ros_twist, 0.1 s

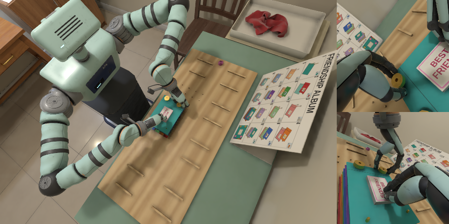R 511 -24 866, 0 48 -88, 62 69 38, 0, tips 12 35 103, 19 42 105, 3 41 104. L 546 79 858, -2 -1 -100, -99 10 1, 32, tips 13 -17 104, 18 -61 105, 4 -62 105. Base. Camera 739 -164 1551, -29 24 -93, 84 53 -13

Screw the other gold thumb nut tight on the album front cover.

right_twist: {linear: {x: 0.001, y: -0.004, z: -0.001}, angular: {x: 0.00, y: 0.00, z: 0.00}}
right_gripper: {position: 0.000}
right_thumb: {thumb_x: 0.000, thumb_y: 0.000, thumb_z: 0.000}
right_index: {index_x: 0.000, index_y: 0.000, index_z: 0.000}
right_middle: {middle_x: 0.000, middle_y: 0.000, middle_z: 0.000}
left_twist: {linear: {x: 0.009, y: 0.002, z: -0.002}, angular: {x: 0.00, y: -0.01, z: 1.91}}
left_gripper: {position: 0.025}
left_thumb: {thumb_x: 0.000, thumb_y: 0.000, thumb_z: 0.000}
left_index: {index_x: 0.000, index_y: 0.000, index_z: 0.000}
left_middle: {middle_x: 0.000, middle_y: 0.000, middle_z: 0.000}
cmd_vel: {linear: {x: 0.000, y: 0.000}, angular: {z: 0.00}}
